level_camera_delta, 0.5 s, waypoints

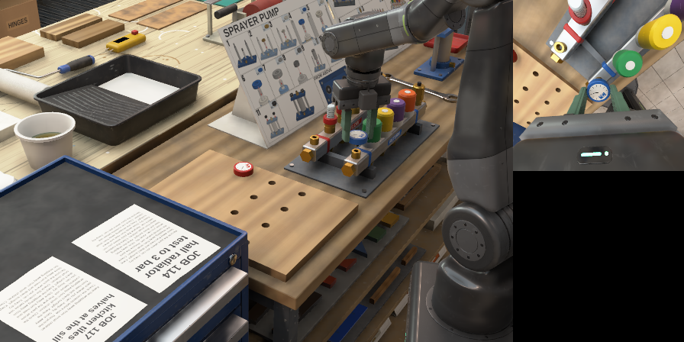R 217 722 1321, 0 100 -1, 97 0 25, 42. Base. Camera 846, 0 53 85, 100 0 0

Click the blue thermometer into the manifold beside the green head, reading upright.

R500504500500500500490 B501500500
